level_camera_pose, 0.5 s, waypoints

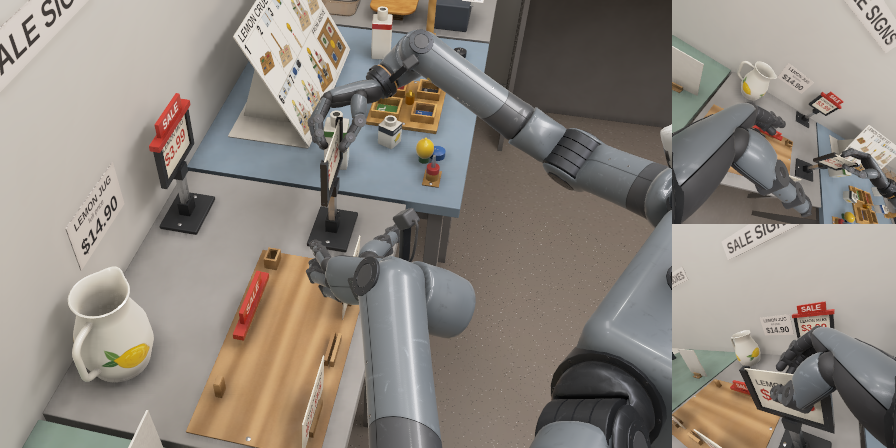R -10 844 1072, -23 59 -77, -97 -19 15, 21, tips 17 28 123, 25 67 124, 6 65 124, -14 62 120. L 25 739 716, 12 36 93, 93 -37 3, 96, tips 17 13 122, 29 -106 123, 6 -107 125, -18 -107 121. Camera 1059, 0 70 71, 100 1 0
R497711518477559423403481515021t500500500i500500500m500500500r500500500 L506685429512536593593463503096t500500500i500500500m500500500r500500500

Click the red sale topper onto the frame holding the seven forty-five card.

R497709518478560423403482515028t500496500i500503500m500503500r500507501 L506685429512536592593463503096
